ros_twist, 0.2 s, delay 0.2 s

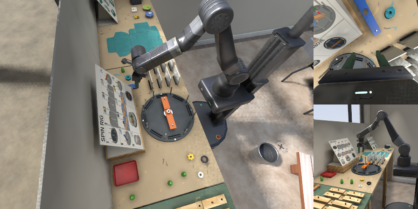R 605 -167 159, 8 -5 -100, -54 -84 0, 62. Base. Camera 692 405 917, -17 -45 -88, -95 31 2

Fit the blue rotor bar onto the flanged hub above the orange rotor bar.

twist: {linear: {x: 0.080, y: -0.130, z: -0.029}, angular: {x: -0.03, y: -0.06, z: 0.67}}
gripper: {position: 0.062}
cmd_vel: {linear: {x: 0.000, y: 0.000}, angular: {z: 0.00}}
